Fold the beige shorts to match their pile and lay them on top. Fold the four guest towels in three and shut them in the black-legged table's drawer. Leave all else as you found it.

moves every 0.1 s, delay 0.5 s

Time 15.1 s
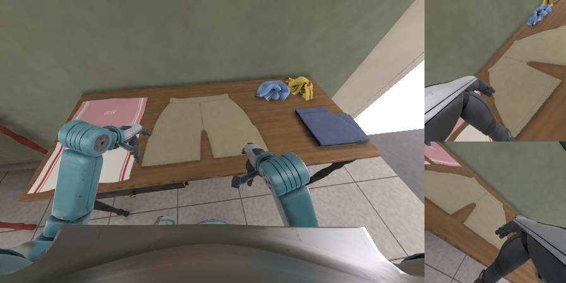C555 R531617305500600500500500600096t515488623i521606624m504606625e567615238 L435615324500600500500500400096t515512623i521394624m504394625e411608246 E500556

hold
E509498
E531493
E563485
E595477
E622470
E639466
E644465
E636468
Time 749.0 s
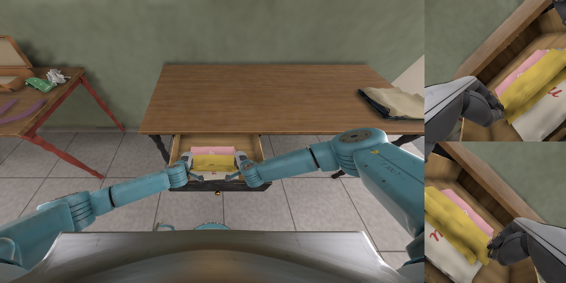C555 R532668331500600510498490599000t514543623i522550625m505543622e588576296 L472668330500600510502510401000t514463624i521453625m505454623e411601266 E500555

R500511497499500500500 L500511497
R500513497 L500513497499500500500
R500514497e493507498 L500514497
R500510498 L500510498
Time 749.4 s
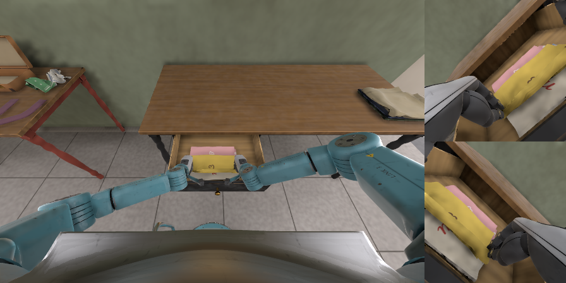C555 R531672329500600508498492600000t514543623i522550625m505543622e587578295 L472672328500600508502508400000t514463624i521452625m505454623e412602265 E500555

hold
hold
hold
R500491504502499500500 L500491504502499500500
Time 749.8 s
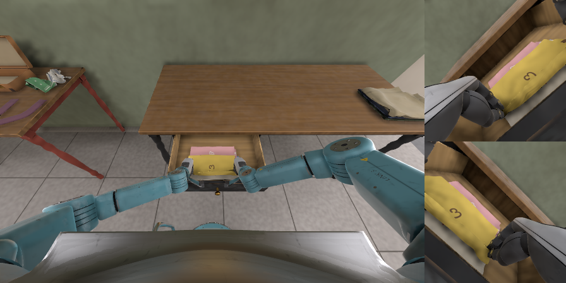C555 R531677327500600507498493600000t514543623i522550625m505543622e585581294 L472677326500600507502507400000t514463624i521452625m505454623e414603264 E500555

R500483508504499500500 L500483508504499500500
R501479512505500500500 L500479512505500500500
R501480514505500500500 L500480514506500500500e495495506
R501480516506500500500 L500480515506500500500
R500481515506500500500e501490506 L500481516506500500500
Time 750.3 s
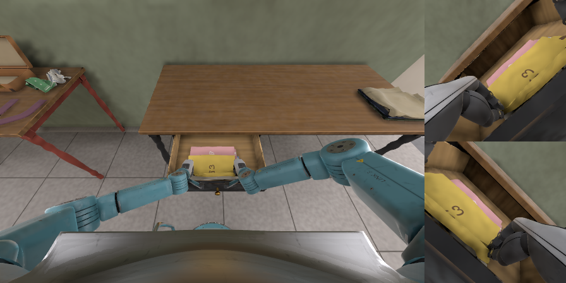C555 R531678327500600507498493600000t514543623i522550625m505543622e585581294 L472678326500600507502507400000t514463624i521452625m505454623e414604264 E500555

R500481518507500500500 L500481518507500500500
R500481521508500500500 L500481521508500500500
R501481522508500500500 L501481522508500500500
R501482522508500500500 L501481523509500500500
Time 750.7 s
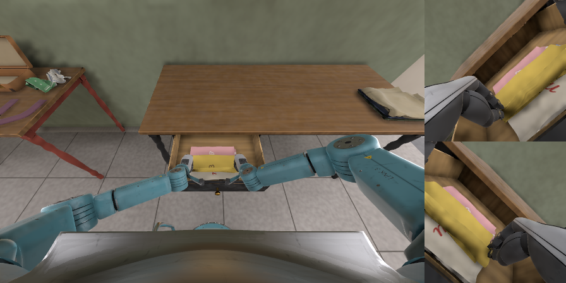C555 R532669333499599515498485599000t514542623i522550625m505543622e588577296 L472670332500599515503515401000t514463624i521452625m505454623e412602266 E500555

R501484523509500500500e498495504 L501484522509500500500
R501487523509500500500 L501488522509500500500
R501489522509500500500 L501489523508500500500e506497509
R501491521508500500500 L501490522508500500500e506497509
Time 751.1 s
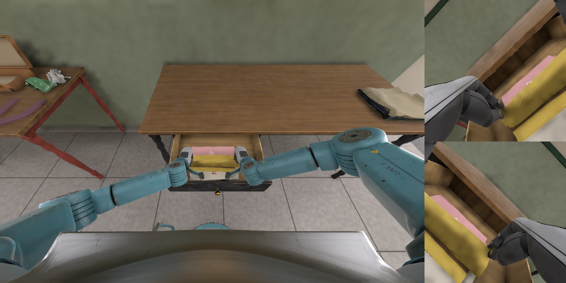C555 R532661341499597525498475597000t514542623i522549625m505542622e588574297 L472661340500597525502525403000t514463624i521453625m505454623e412601268 E500555

R501494520507500500500 L501494519507500500500
R500498518506500500500 L501498517506500500500
R500500516505500500500 L500499517505500500500
R500501514505500500500 L500501515505500500500
